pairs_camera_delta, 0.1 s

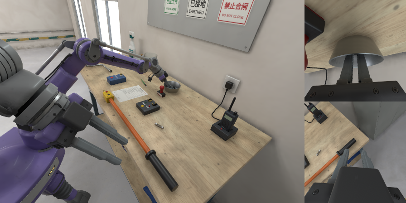R -71 101 299, 60 60 54, -20 76 -62, 32. L 139 -100 1048, 60 62 50, -8 -58 81, 9. Camera 536, 5 -82 -58

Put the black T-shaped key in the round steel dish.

L: position x=+0 y=+0 z=+0 grip=+15
